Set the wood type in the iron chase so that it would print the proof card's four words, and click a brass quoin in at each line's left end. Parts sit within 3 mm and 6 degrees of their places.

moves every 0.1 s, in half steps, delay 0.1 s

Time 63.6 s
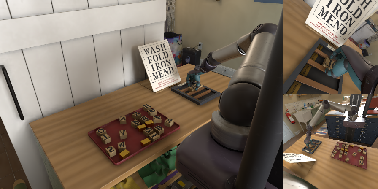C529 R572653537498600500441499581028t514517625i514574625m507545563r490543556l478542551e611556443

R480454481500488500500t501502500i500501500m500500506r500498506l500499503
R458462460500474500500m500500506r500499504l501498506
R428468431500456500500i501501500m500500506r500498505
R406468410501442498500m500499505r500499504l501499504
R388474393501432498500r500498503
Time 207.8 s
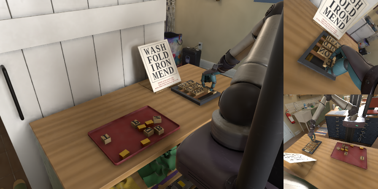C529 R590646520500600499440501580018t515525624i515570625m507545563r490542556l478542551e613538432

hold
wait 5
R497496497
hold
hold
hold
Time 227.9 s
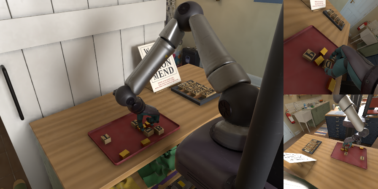C529 R502650442500600500575500566025t515519624i515574626m506544574r490540566l479539559e540536443

hold
hold
hold
R504500501
hold
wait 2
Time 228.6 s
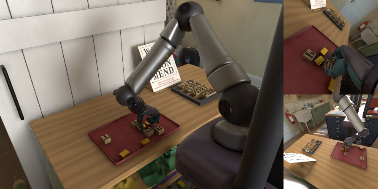C529 R502651442500600500575500566025t515519624i515574626m506544574r490540566l479539559e541536443

hold
R503498500
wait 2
R500508497
R500516497
R498522496
R500520497t500504500i500495500
R501516498
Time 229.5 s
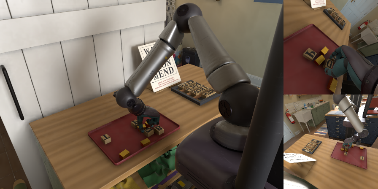C529 R502653442500600500575500566025t515519624i515574626m506544574r490540566l479539559e540538444

R503510500i500494500
R504506501t500500501i500497500
Rt500504500i500495499m500500499
Rt500510498i501490497m500500497r500500497l500500498
R503498500t501515496i502487496
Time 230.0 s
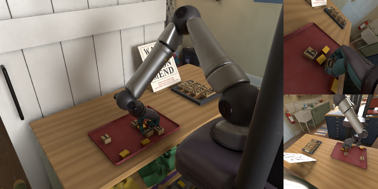C529 R502655442500600500575500566021t515521625i515569626m507544574r490540566l479539559e539539444

R501488498m500500497r500500497l501500497
R501474498t501515497i502486497m500500497r500500497l501501497
R501456498i501486497m500500497
R503444500m500500497r500500497l500500498
R503454500m500500497r500500497l500500498
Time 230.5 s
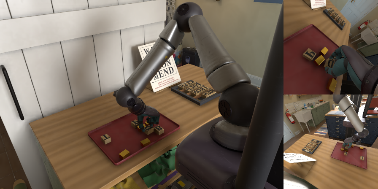C529 R502651442500600500575500566018t515523624i515569625m507544569r490540561l479540555e540537443

R503472500
Rm500500497r500501498l500501498
hold
hold
R522490518500488500500m500501498r499501499l500501499
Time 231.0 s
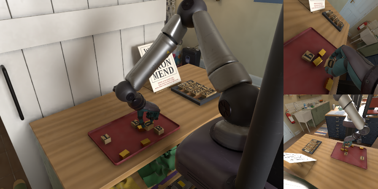C529 R502646442500600500575500566018t515523624i515569625m507544564r491541558l479540552e543533441

R545480539500476500500e559472497
R578468569498458499500e602450485
R603464589498446499500r500501499l500501499e632438471
R619468604500438497500e646434457
R626476608501434498500e647442447
